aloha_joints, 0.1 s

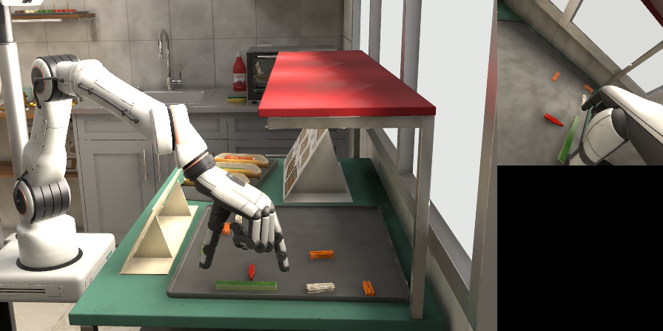R joints 41 20 84 12 54 -68, 622 -373 59, -2 -8 -100, 100 -4 -1, 91, tips 21 -10 177, 21 143 178, 9 62 105, -14 57 94, -30 55 85. Torso joints 341. Base. Camera 720 -1406 540, -8 96 -27, 100 8 -2
[0.707, 0.356, 1.470, 0.206, 0.943, -1.180, 0.67, 0.021, -0.010, 0.177, 0.021, 0.143, 0.178, 0.009, 0.062, 0.105, -0.014, 0.057, 0.094, -0.030, 0.055, 0.085, 0.341, 0.000, 0.000, 0.000]

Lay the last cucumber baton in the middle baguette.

[0.715, 0.367, 1.458, 0.213, 0.937, -1.194, 0.67, 0.021, -0.010, 0.177, 0.021, 0.143, 0.178, 0.009, 0.062, 0.106, -0.014, 0.057, 0.094, -0.030, 0.055, 0.084, 0.341, 0.000, 0.000, 0.000]
